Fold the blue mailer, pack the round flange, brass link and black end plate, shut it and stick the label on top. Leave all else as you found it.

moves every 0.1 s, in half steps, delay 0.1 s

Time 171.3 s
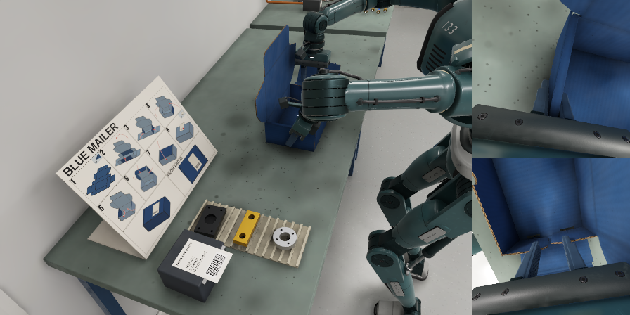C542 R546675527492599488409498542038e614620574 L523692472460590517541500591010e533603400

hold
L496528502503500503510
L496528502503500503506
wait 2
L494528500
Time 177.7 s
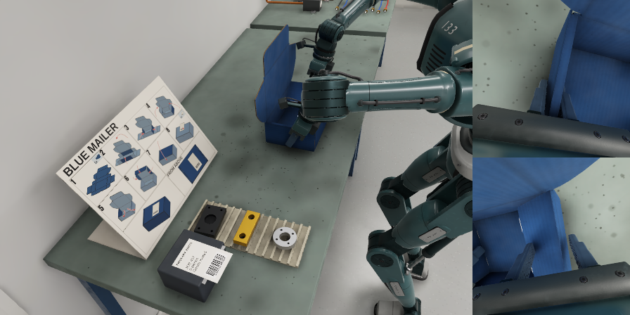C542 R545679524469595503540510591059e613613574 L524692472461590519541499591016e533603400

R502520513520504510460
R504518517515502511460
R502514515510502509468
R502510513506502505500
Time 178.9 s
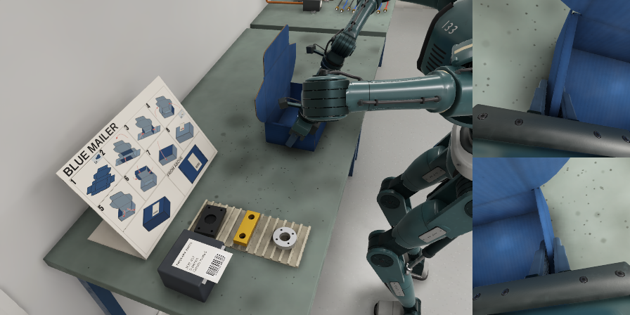C542 R546683528458589519543501590009e613614574 L524692472461590519541499591016e533603400

hold
hold
hold
hold
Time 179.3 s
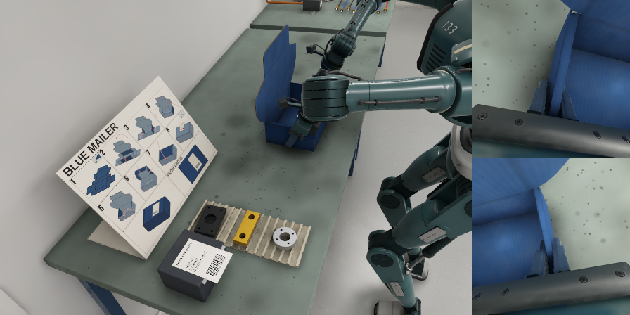C542 R546683528459589519543500590009e613614574 L524692472461590519541499591016e533603400

hold
hold
hold
hold
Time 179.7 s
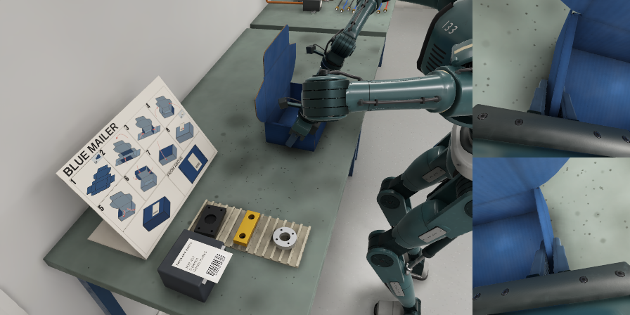C542 R546683528459589519543500590008e613614574 L524692472461590519541499591016e533603400

R497510497501502499510
R497514497503504497500
R496524499
R496528502
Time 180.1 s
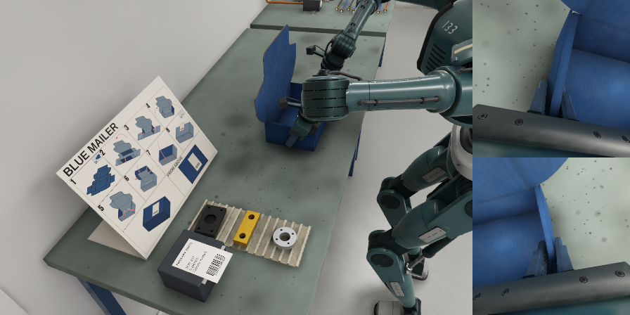C542 R546685527460589521544499590019e611615573 L524692472461590519541499591016e533603400

R499530501501500499500
R499528501501500499481
R499522501
R499520501
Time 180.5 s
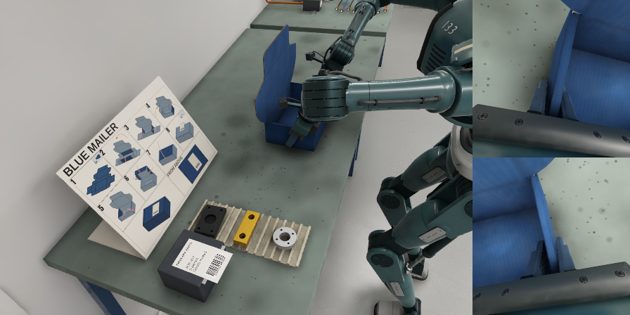C542 R546689527460589522544498590013e612617573 L524692472461590519541499591016e533603400

R497522497501500499500
hold
hold
hold
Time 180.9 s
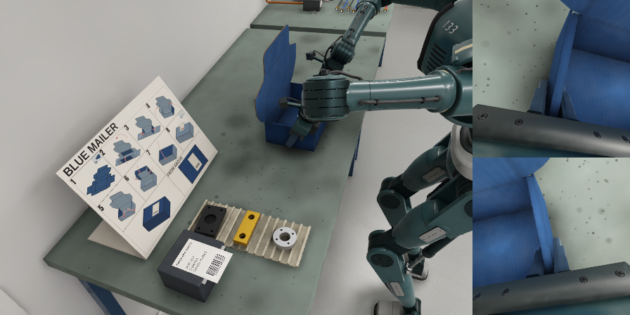C542 R546689528459589520543500590009e612618573 L524692472461590519541499591016e533603400

hold
hold
hold
R497528497501502499509
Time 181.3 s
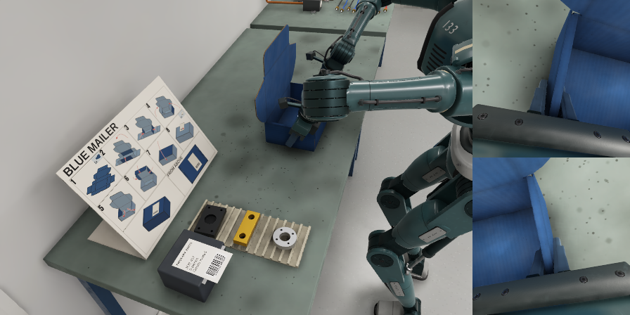C542 R546689528459589520543500590009e612618573 L524692472461590519541499591016e533603400

R497534497500500500500
R497532497500500500509
hold
R496528499501500501509
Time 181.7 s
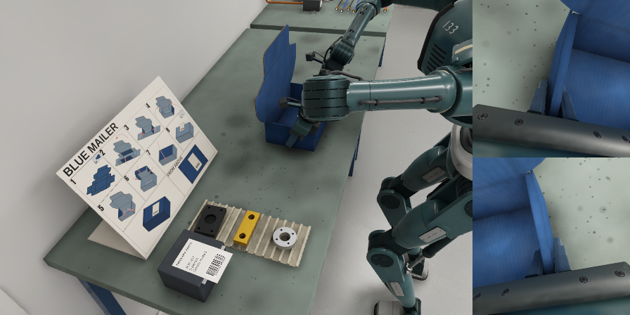C542 R546690527460590519543500590011e612618573 L524692472461590519541499591016e533603400

hold
hold
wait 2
R496526499501500501510
R496526499501500501505
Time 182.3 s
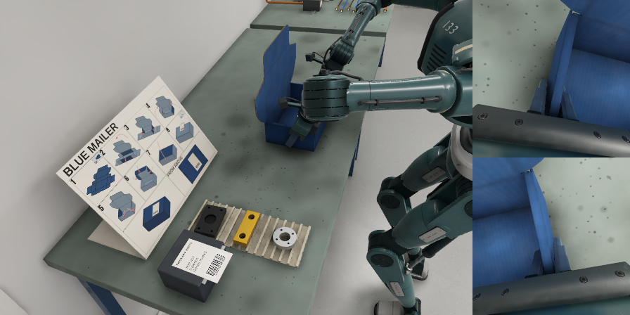C542 R547690527460590518543501590020e612618573 L524692472461590519541499591016e533603400

R494526500
hold
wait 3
R496514502506502503495
R496506502509504502484
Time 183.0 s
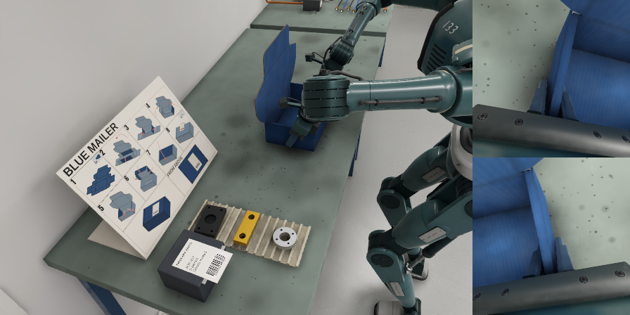C542 R547690527460590517542501591016e612618573 L524692472461590519541499591016e533603400

R494508500507504501500
hold
R494510497
R494512497
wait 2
